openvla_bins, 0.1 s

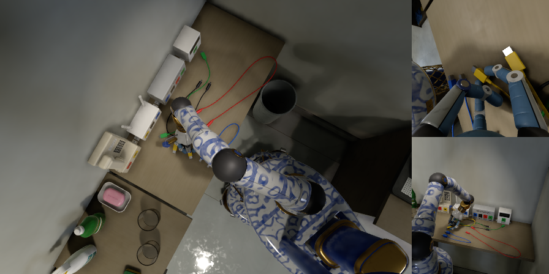R -67 61 1344, 8 65 75, -10 -75 66, 27, tips 0 28 103, 16 7 146, -17 7 146. Base. Camera 1360, -1 -11 -99

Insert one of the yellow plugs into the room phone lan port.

128 128 128 128 128 128 12 128 128 128 128 128 128 128 128 128 128 128 128
